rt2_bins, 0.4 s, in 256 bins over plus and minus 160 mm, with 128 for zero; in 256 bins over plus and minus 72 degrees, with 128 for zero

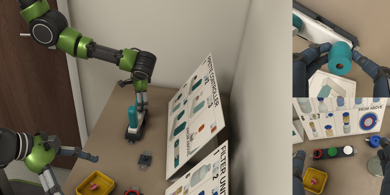R 557 -221 245, 76 0 -65, 0 -100 0, 126, tips 0 -75 146, 12 74 147, -12 74 147. L 557 304 73, 0 -1 -100, -46 89 -1, 32, tips 0 24 145, 12 -25 146, -12 -24 146. Base. Camera 809 -611 828, -19 77 -60, 97 25 1

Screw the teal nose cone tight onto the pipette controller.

0 128 128 128 128 128 128 0 128 128 128 128 128 128 128 128 128 129 128 128 128 128 47 220 128 128 128 128 128 128 128 128 128 128 128 128
